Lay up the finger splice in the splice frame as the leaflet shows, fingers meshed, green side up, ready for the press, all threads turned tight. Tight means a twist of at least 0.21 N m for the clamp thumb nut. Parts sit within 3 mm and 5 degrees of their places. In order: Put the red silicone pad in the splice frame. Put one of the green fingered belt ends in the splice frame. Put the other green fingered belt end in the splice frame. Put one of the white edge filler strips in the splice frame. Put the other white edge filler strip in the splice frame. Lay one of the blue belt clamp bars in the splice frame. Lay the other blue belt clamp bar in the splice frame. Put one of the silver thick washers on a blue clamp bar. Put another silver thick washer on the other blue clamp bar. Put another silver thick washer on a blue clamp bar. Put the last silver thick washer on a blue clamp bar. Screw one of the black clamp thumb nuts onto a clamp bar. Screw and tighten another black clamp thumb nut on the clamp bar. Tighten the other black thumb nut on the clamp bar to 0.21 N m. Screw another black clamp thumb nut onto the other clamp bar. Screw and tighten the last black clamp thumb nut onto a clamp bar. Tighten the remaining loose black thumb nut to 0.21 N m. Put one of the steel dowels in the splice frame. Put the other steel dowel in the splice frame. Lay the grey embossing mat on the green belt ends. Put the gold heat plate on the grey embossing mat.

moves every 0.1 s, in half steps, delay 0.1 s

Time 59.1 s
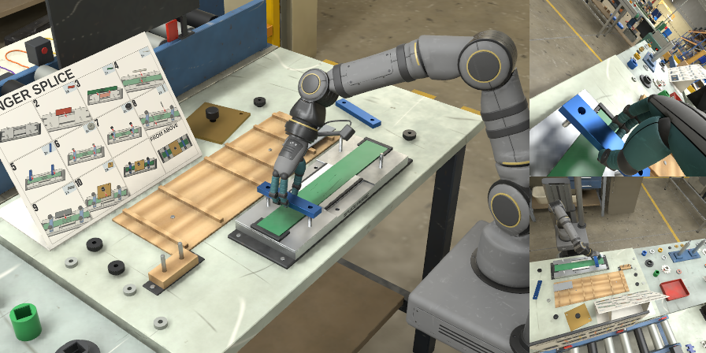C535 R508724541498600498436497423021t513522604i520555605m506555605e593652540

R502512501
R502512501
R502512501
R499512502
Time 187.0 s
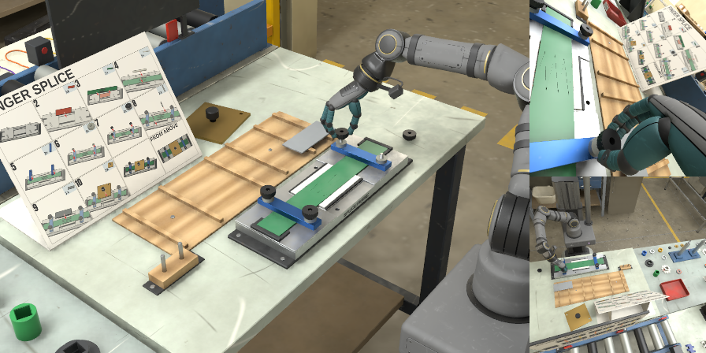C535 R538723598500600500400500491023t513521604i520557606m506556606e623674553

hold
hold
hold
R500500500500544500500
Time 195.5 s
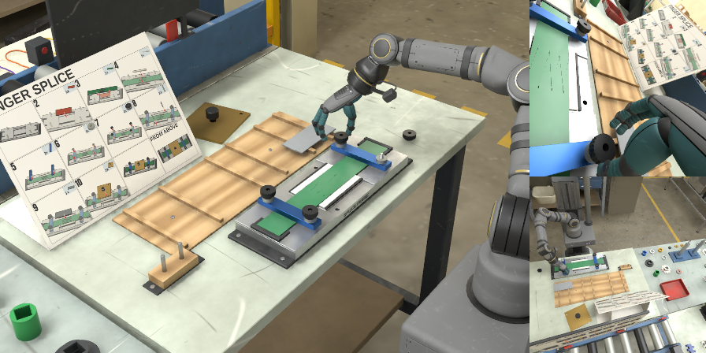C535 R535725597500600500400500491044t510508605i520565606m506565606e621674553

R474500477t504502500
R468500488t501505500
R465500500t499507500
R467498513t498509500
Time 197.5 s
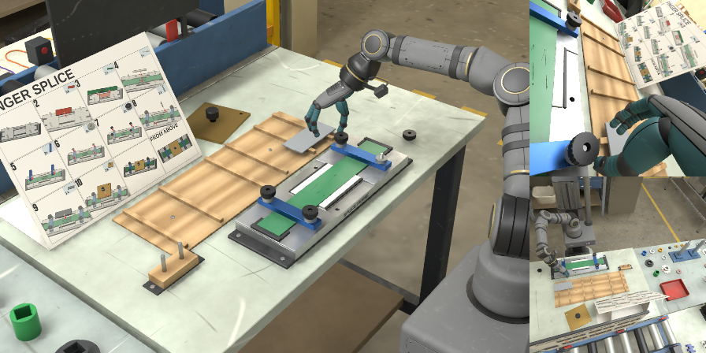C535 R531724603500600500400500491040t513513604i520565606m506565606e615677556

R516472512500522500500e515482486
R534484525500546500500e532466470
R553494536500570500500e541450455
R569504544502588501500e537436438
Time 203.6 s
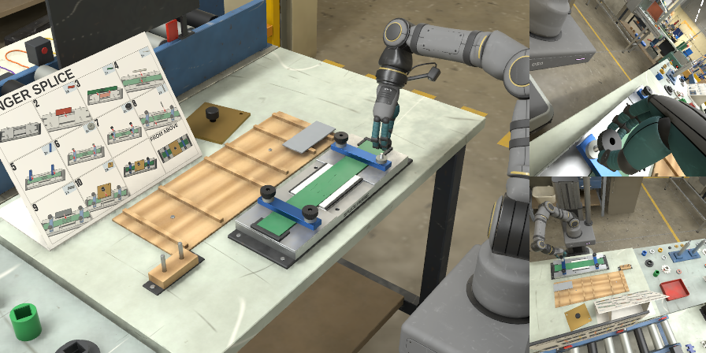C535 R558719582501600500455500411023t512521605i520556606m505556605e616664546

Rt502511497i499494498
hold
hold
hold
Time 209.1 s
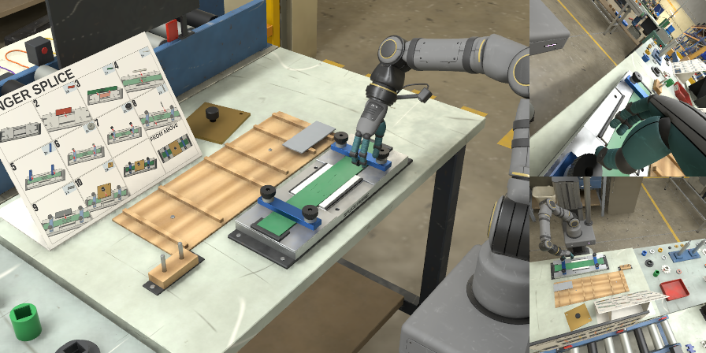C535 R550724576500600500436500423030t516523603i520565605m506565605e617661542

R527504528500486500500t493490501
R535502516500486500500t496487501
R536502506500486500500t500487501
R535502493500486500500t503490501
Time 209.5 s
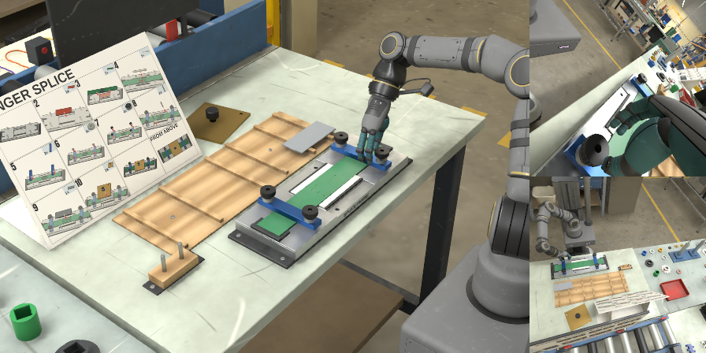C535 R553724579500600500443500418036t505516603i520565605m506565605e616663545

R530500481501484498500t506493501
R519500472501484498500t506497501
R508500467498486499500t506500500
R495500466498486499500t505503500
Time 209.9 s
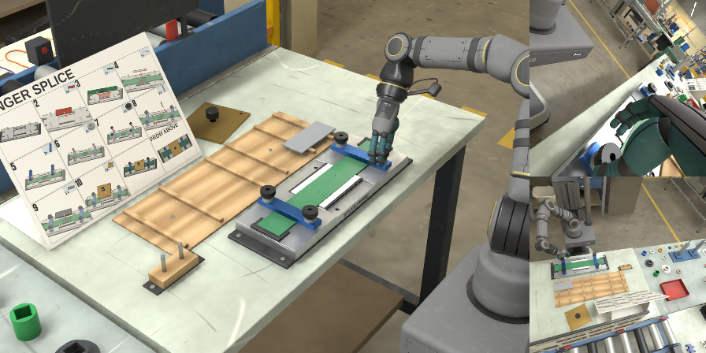C535 R558724576500600500450500413047t511505605i520565605m506565605e618662543

R484500469498486499500t503505500
R474500477500484500500t502508500
R468500488500486500500t499511500
R466500503500488500500t495512500
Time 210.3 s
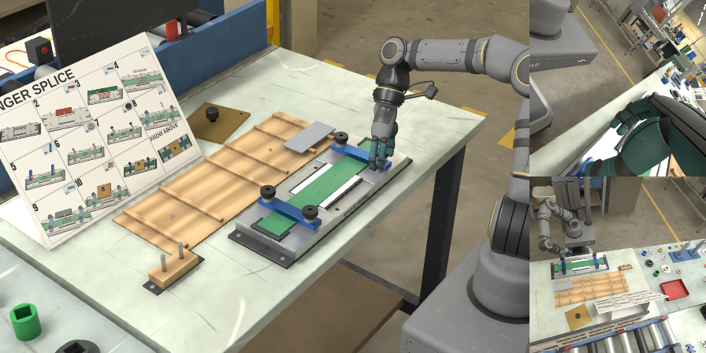C535 R556724572501600500456500410048t520505604i520565605m506565605e618661542

R467500515t491512500
R474500528t488508500
R486502538t487500500
R502504539t488494500
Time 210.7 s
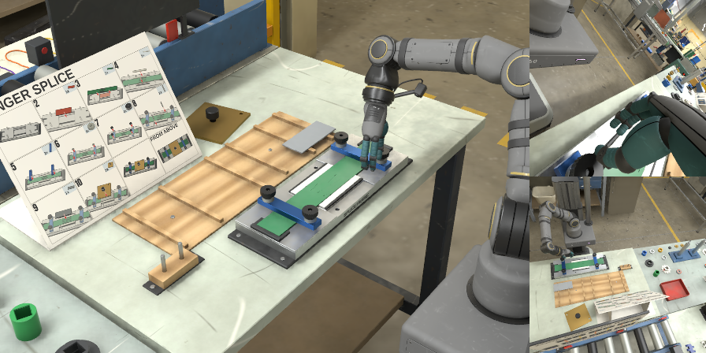C535 R552724574501600500460500408029t517524603i520565605m506565605e615663545

R516504535t491490501
R528502526t495487501
R532502517t500487501
R527500509t503489501
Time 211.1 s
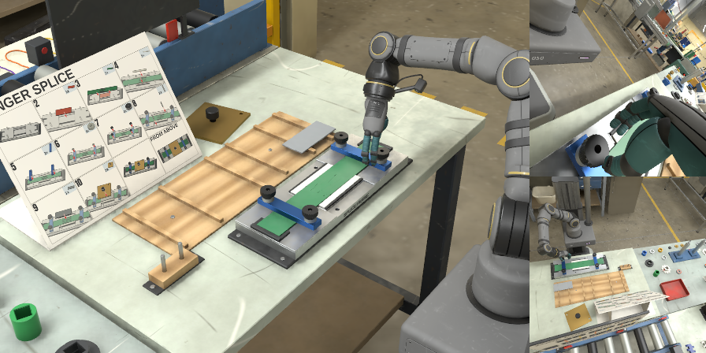C535 R554724578500600500460500408035t504517603i520565605m506565605e614666548

Rt507492501
Rt507497501
Rt505503500
Rt503505500
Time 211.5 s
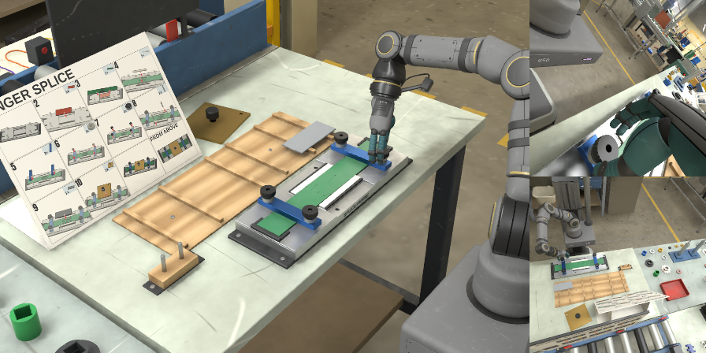C535 R557724579500600500460500408044t511508604i520565605m506565605e615665547

hold
R501500498t501504500
R507500492t501504500
R513500482499500502500t501505500
R512500472
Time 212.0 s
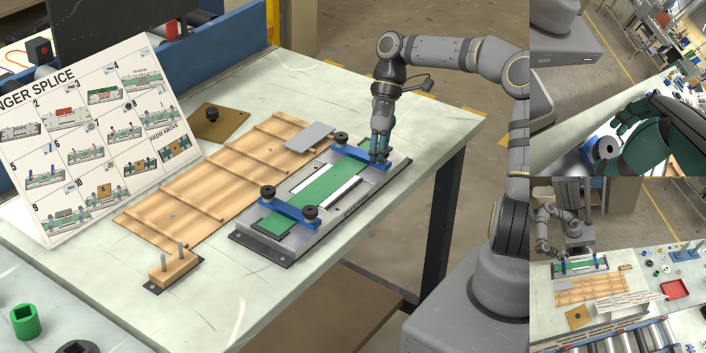C535 R558725578500600500460500408042t512510605i520565605m506565605e616664546

R506500466t502506500
R494500464t501507500
R483500466t500509499
R471500475500500500500t498511499
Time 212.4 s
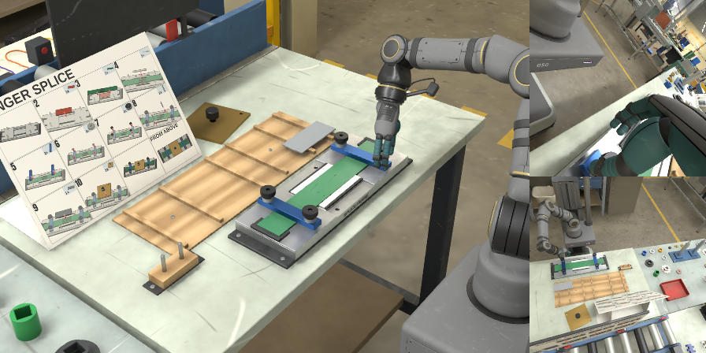C535 R558725574500600500460500408044t516509605i520565605m506565605e618662544

R465500488t496510499
R463500503t493508499
R466500517t491503500
R478502529t492498500
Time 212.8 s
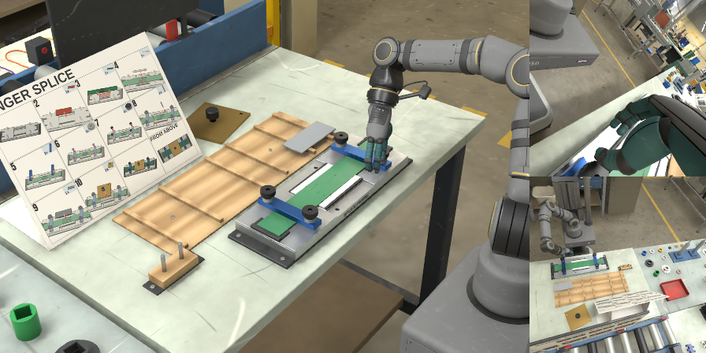C535 R553724572500600500460500409031t516522603i520565605m506565605e616662543

R490502536t494495501
R504502535t497493501
R516502531t499491501
R528502524t501490501
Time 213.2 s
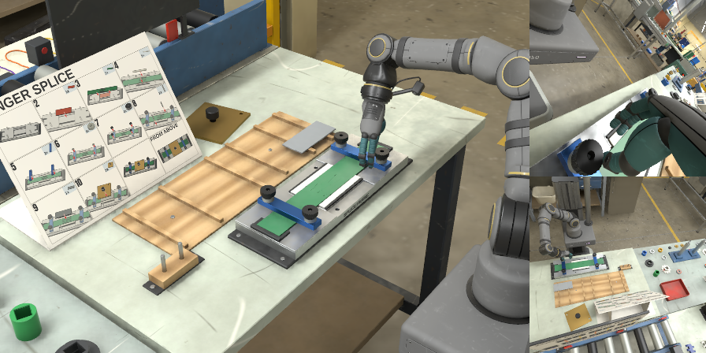C535 R552725577500600500460500408031t508521604i520565605m506565605e613665547

R534500513t503490501
R535500500t505491501
R530500485t507495500
R521500473t508498500
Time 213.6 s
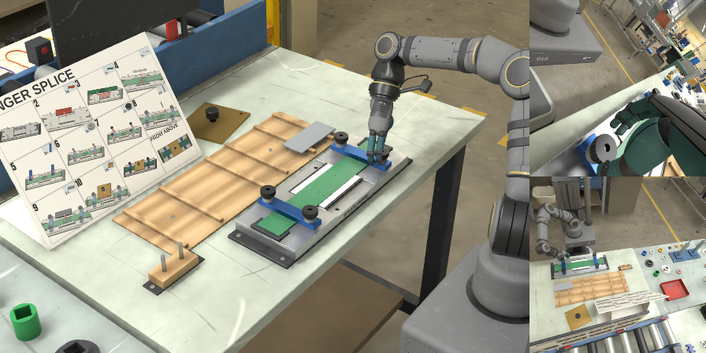C535 R557725579500600500460500408043t508509605i520565605m506565605e615665547

R509498466t505501500
R496500465t504504500
R484500469t502506500
R474500477t500508500
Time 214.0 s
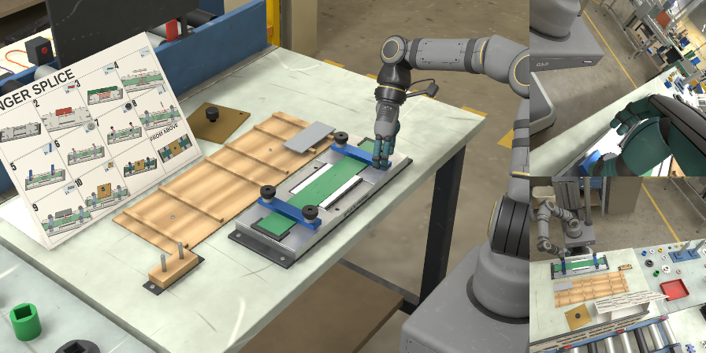C535 R558725573500600500460500409047t517506604i520565605m506565605e617662543

R466500487t497510500
R464500502t495510500
R465500516t493509500
R475500529t491504500
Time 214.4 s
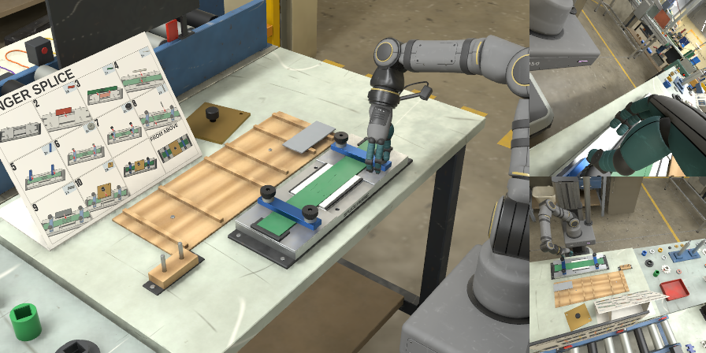C535 R554725572500600500459500409035t522517604i520565605m506565605e616662543

R486502538t489498500
R502502539t488494500
R516504535t491490500
R528504526t495487501
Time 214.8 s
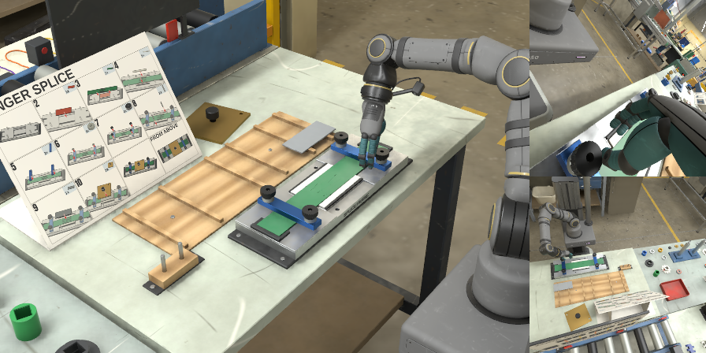C535 R552725576500600500460500408028t509524603i520565605m506565605e613665547

R534502518t500487501
R530502516t503489501
R523500516t506492501
R514502515t506497501
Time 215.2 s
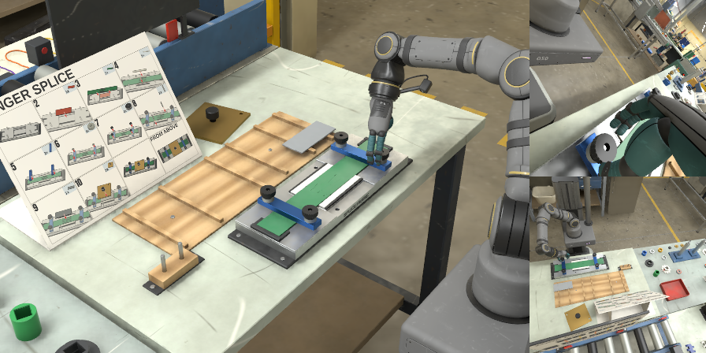C535 R556725579500600500460500408042t507510604i520565605m506565605e615665547

R509502512t504503501
Rt503505500
hold
hold
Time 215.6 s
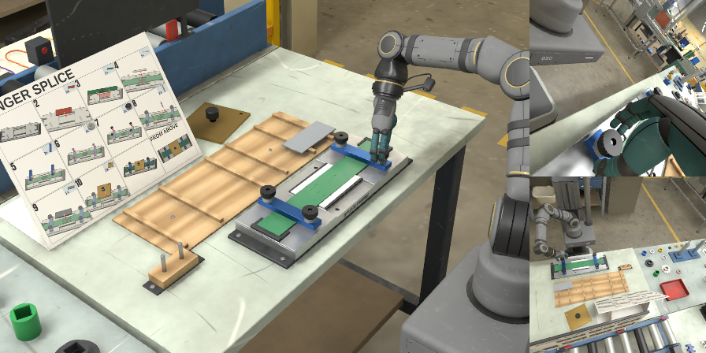C535 R558725581500600500460500408040t512513604i520565605m506565605e615666548

Rt501502500i500498500m500497500
Rt500505500i500496500m500495500
Ri500496500m500495500
Rt500504500i500496500m500495500
Rt500504500i500496500m500495500
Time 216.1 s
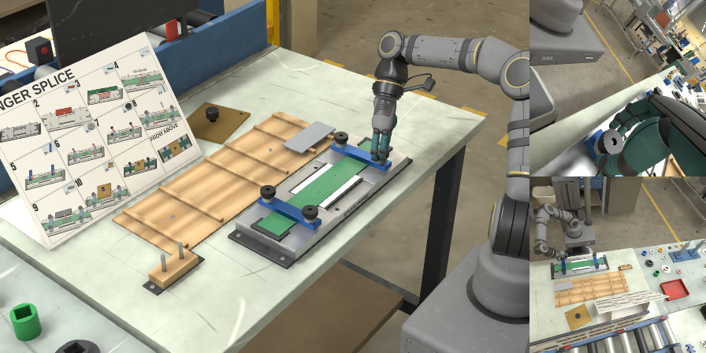C535 R558725581500600500460500408031t513517604i520561605m506560605e615666548

Ri500496500m500495500
Rt500504500i500496500m500499500
Rt500499500i500496500
Ri500496500
Rt500507498i500498499m500495498
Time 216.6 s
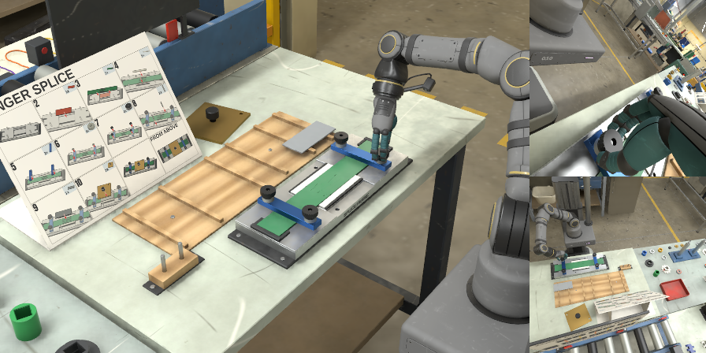C535 R558725581500600500460500408024t513520604i520556605m506557605e615666548

Rt501515496i499494498m499491497
Rt501515497
R499500502
Ri499493498
hold
Rm500492497
hold
Rt501515496i499492498m500491497
Rt501517495m500490497
R500500500500504500500t501519494i498491497m500490496
R500500500500526500500
R500500500500548500500e527480474
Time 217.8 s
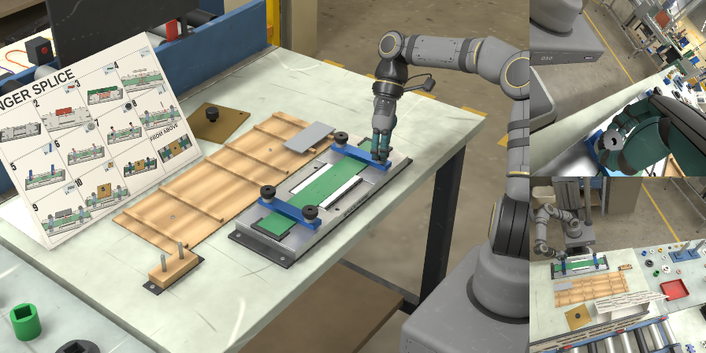C535 R558725581500600500459500409022t513521604i520555605m505556605e615666548

R499500502500566500500t500512497i499494499m500493498
R499500502500576500500t500512497
R499500502500580500500t500513496m499492497
R499500502500580500500t501515496i499493498m499490496
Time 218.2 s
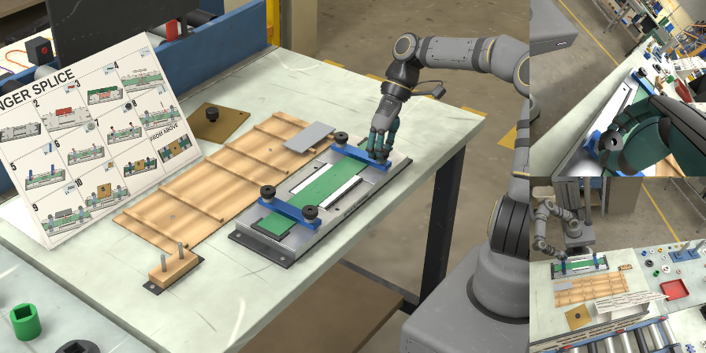C535 R558725581500600500430500428022t512521604i520555605m506557606e619662543

R499500502500580500500t501512497i499494498m499492497
R499500502500580500500t501514496i499493498m500491497
R499500502500580500500t501517496
R501500503500580500500t501519494i499492497m500489496
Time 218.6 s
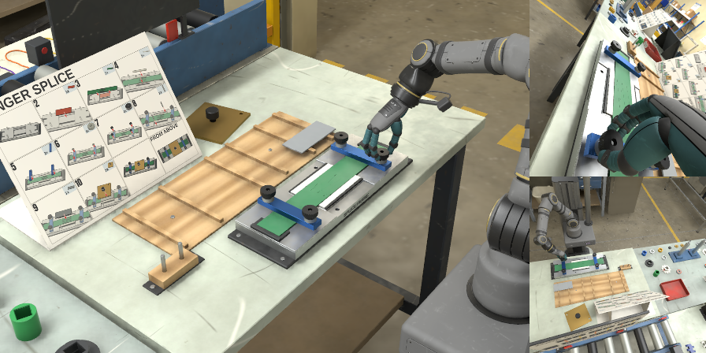C535 R558725581500600500406500465022t512521604i520555605m505556605e621655532

R501500503500580500500
R501500503500580500500t501512497i499495499m499492497
R501500503500580500500t501514496i499494498m499491496
R501502503500580500500t501516495i499493498m499490496
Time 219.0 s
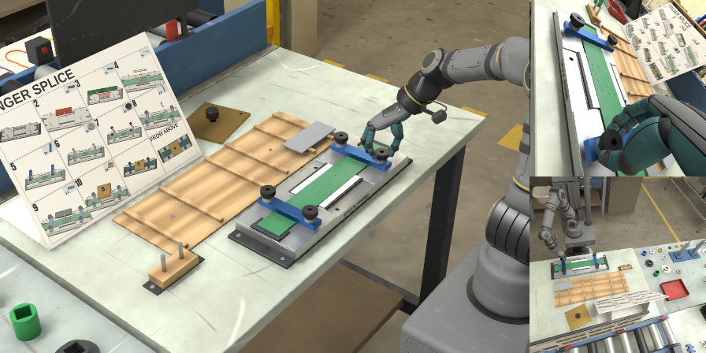C535 R558725581500600500401500514022t512521604i520555605m505557605e611647514

R501502503500580500500t501514496m500491496
R502502504500580500500t501512497i499495499m500492497
R502500504500582500500e387524404
R503500502500580500500t502514496i498494498m499491497
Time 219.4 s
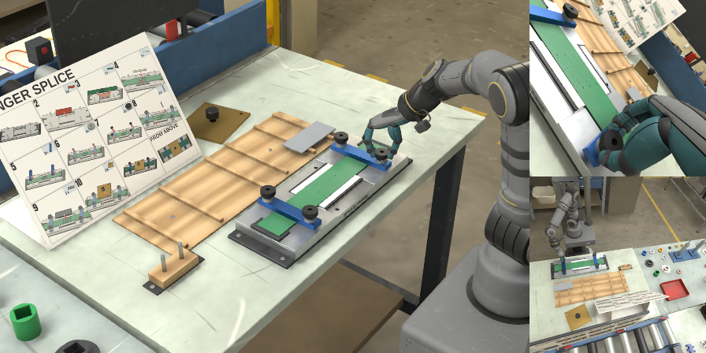C535 R557725581500600499413500550022t512521604i521555605m506557605e596646503

R502500501500580500500t502516496i498492498m499490497
R503500502500580500500t502518495m499489496e409552419
R503500502500580500500i499491498
R503500502501580498500i499491497
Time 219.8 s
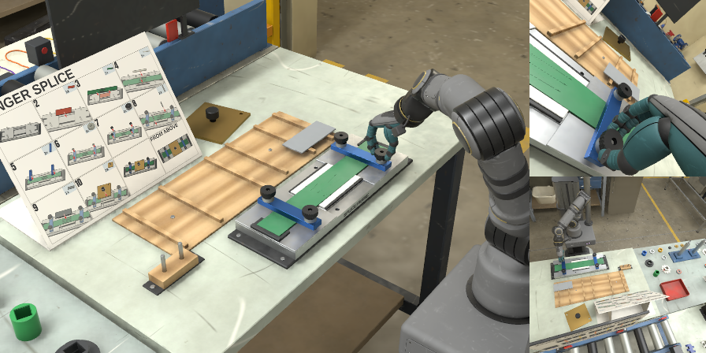C535 R557725581500600499443500582022t513522604i520556605m505557605e581652489

R503500502501580498500t500517495e403590439
R503500502501580498500
R503500502500580500500
R503500502500580500500e418612477
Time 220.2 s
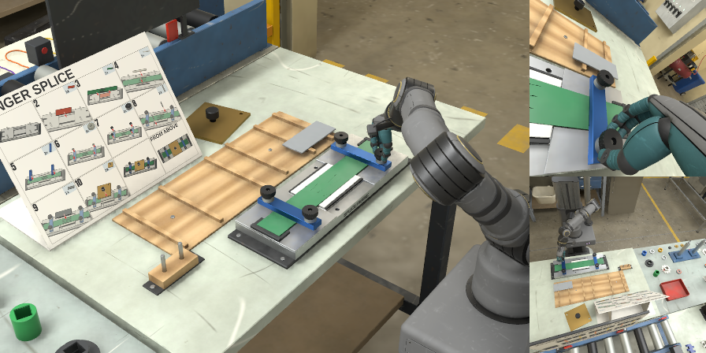C535 R557725581500600500488500599022t513522604i521555605m505556605e562669478

R503500502500582500500
R503500502498582499500e441592502
R504500500498582499500e461558511
R504500500498582499500e478524522
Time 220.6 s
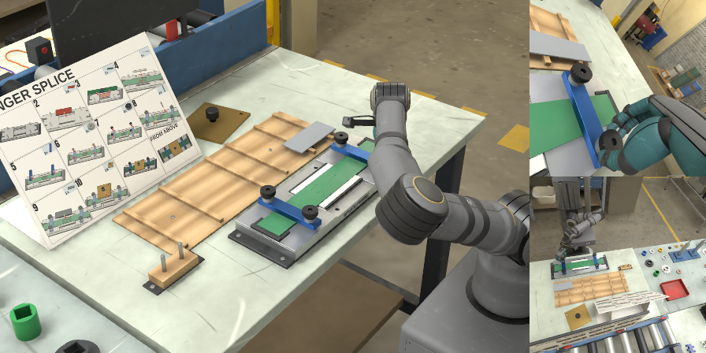C535 R557725581499600500526500596021t512522604i521555605m505556605e554681477

R504500500499582497500e482512529
R504500500499582497500e485504537
R505500499499582497500e485500545
R505500499498582499500e483500551
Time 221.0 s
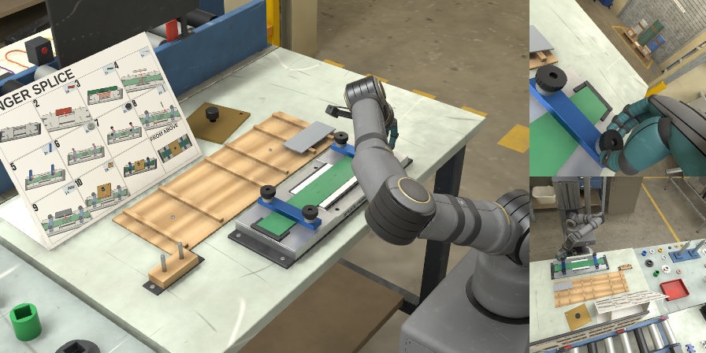C535 R557726582499600500565500576021t511522604i521554605m505556605e550685481

R505500499498582499500t504518494i498493498
R504500498498582499500e486500562
R504498498498582499500
R505498496498582499500e494494569
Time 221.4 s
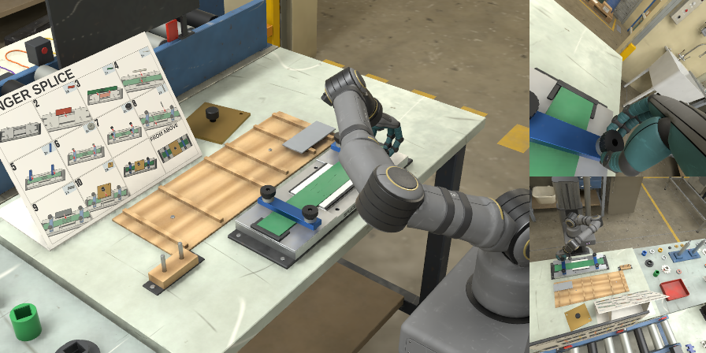C535 R557726582499600500593501536021t509522604i520553604m505556605e547686493

R505498496498582499500t507518495e497492571
R503498495498582499500e504484575
R502498497498582499500t509519495e508484575
R500498496498578499500e512486570
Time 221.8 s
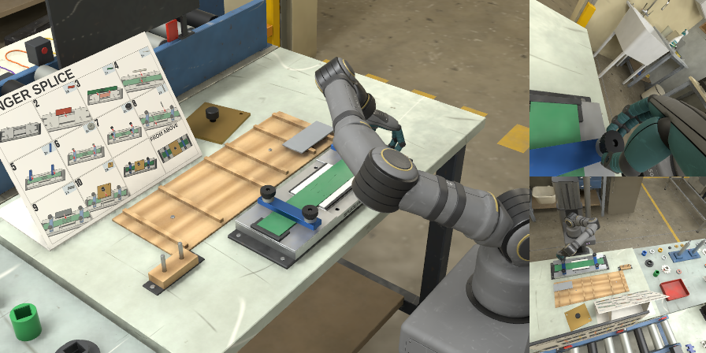C535 R558726582500600500600500499021t508522604i520553604m506557605e547685501

R501498494498558499500
Rt511519494i498495499m499488495
hold
hold
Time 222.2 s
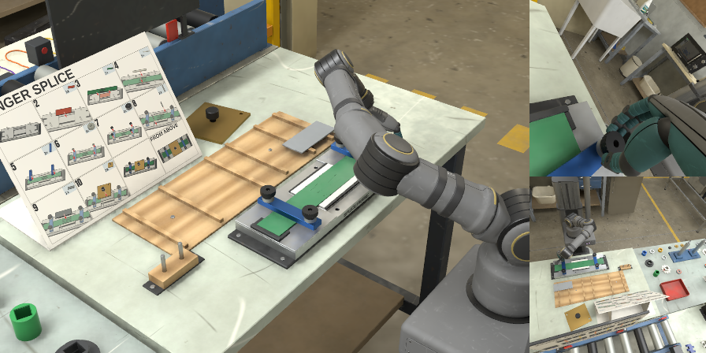C535 R558726582500600500595500470021t508521604i520552604m506557605e548684510

R500498500500500500500
R500498500500498500500t512520494
hold
hold
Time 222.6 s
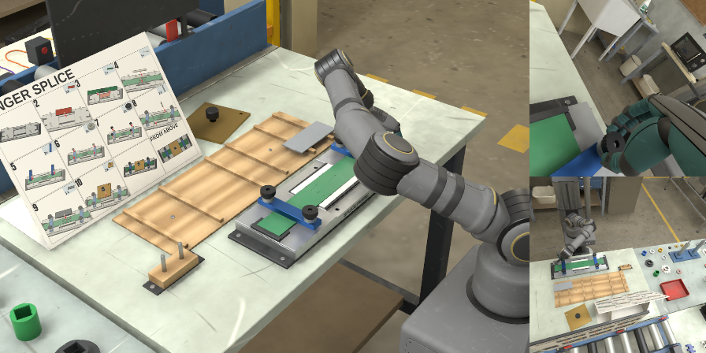C535 R558726582500600501596500470021t508521604i520552604m506557605e548684511

Rt513520494i499496499
R500500500500500500500
hold
hold
hold
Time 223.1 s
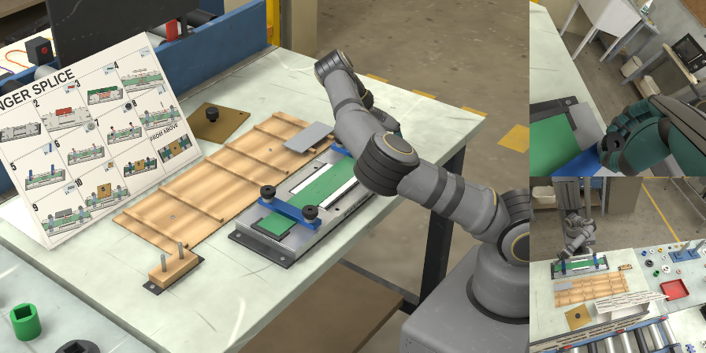C535 R558726582501600501596500471021t510521604i520552604m506557605e548684511

Rt510518495i499497499m499489496
Rt505507499i499499500m499495499
Rt500499500i500501500m500501500
Rt500499500
Rt500499500i500502500m500502500
Rt500498500i500503500m500502500
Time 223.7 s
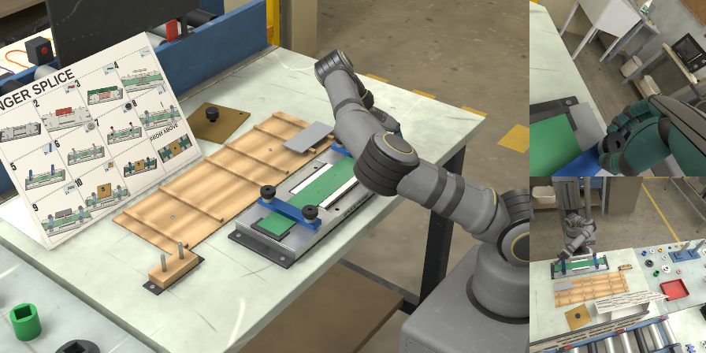C535 R558726583501600501596500471025t510519604i520553605m506559605e548684511

Rt500496500i500506500m500504500
Rt502497500i500508500m500504500
Rt502499500m500502500
R502498501
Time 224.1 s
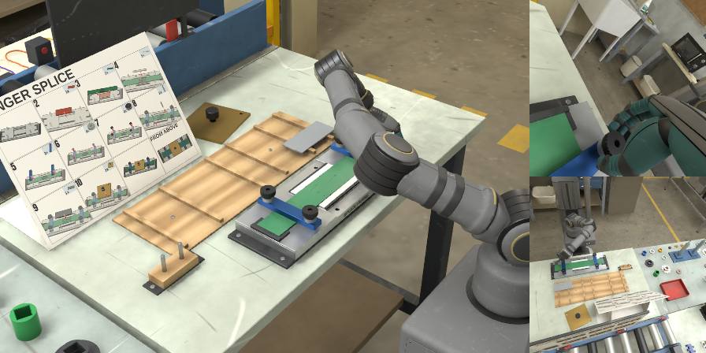C535 R558726582501600501596500471033t511516604i520560605m506563605e548684511

Rt501499500i500503501m500501500
R502486501t501498501i500503501m500502500
R501474498t501498500
R499466497500494500500
R497468498500484500500
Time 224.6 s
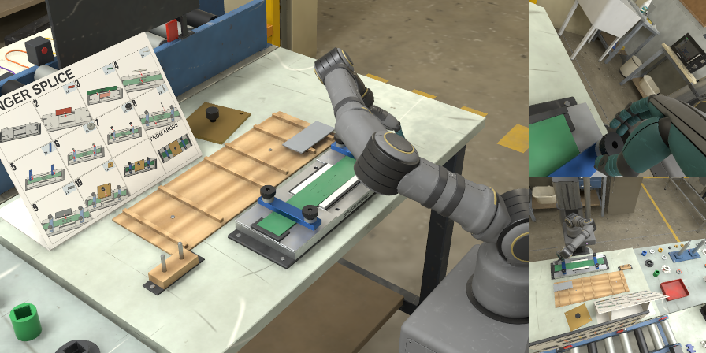C535 R558724582501600501596500471038t512514605i520564606m506564605e549683510

R489472498499458502500
R483478497500432500500
R477482496500404500500
R474486496500388500500
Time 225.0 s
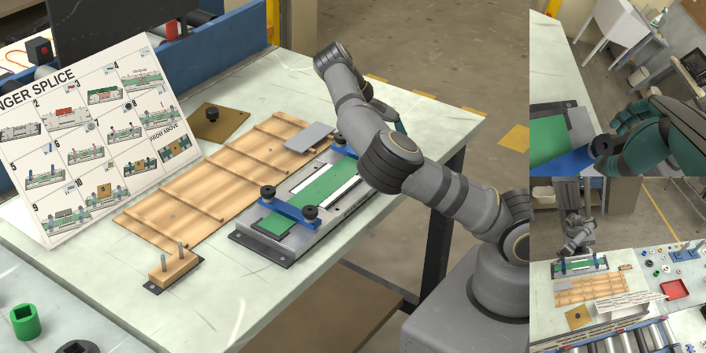C535 R557720582500600501599500488038t513514604i520565606m506565605e549680506

R473488495500378500500
R472490497498374499500
R472492497501372498500
R472494497501372498500
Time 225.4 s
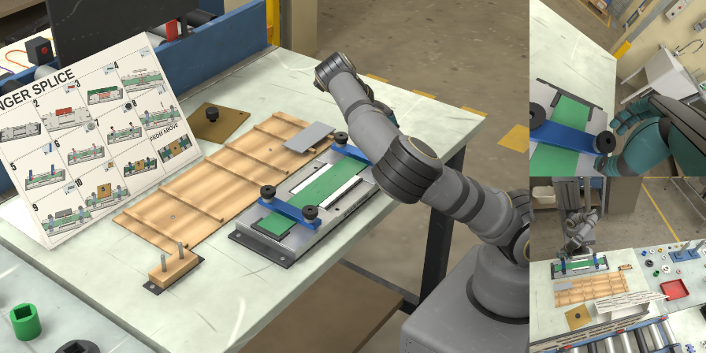C535 R552718581499600500587501550038t513514604i520565606m506565605e554673491

R472496497500372500500
R472498500500372500500
R473498502500372500500
R472498504502372501500
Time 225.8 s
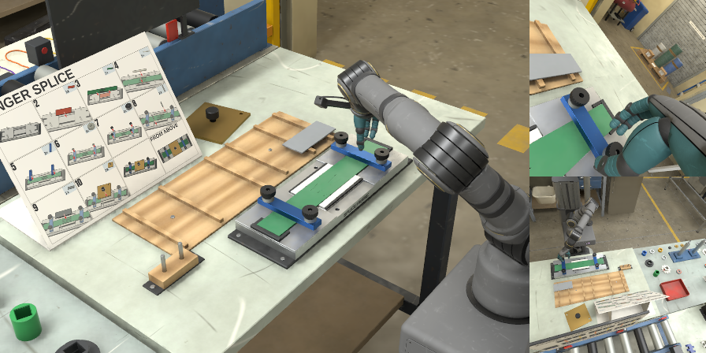C535 R548716581499600499534501594038t513514604i520565606m506565605e569660483

R472498504502370501500
R473502507502372501500
R475506511500372500500
R476508516498372499500
